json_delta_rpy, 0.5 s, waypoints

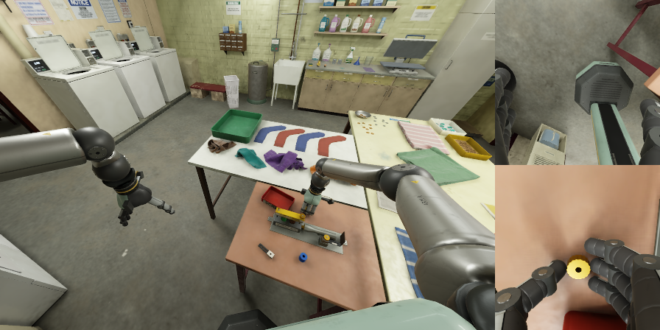R 572 -412 879, 0 1 -100, -84 55 0, 24, tips 0 -21 145, 23 16 146, 0 21 147, -23 18 146. L 499 284 1132, 0 0 -100, 0 -100 0, 126, tips 0 76 145, 23 -74 147, 0 -74 147, -23 -74 147. Base. Camera 138 -14 1662, 72 -12 -69, -16 -99 0

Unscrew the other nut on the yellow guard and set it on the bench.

{"right": {"position": {"x": -14.3, "y": 14.0, "z": 60.1}, "rotation": {"roll": 0.0, "pitch": -0.1, "yaw": -25.6}, "grip": 0.29, "thumb": {"thumb_x": 0.0, "thumb_y": -7.2, "thumb_z": -0.1}, "index": {"index_x": 0.0, "index_y": 10.2, "index_z": 0.2}, "middle": {"middle_x": 0.0, "middle_y": 6.3, "middle_z": -0.1}, "ring": {"ring_x": 0.0, "ring_y": 8.0, "ring_z": 1.0}}, "left": {"position": {"x": -0.2, "y": 0.1, "z": -0.1}, "rotation": {"roll": -0.1, "pitch": 0.0, "yaw": 0.0}}, "base": {"forward": -0.1, "left": 0.0, "turn_left": 0.0}}
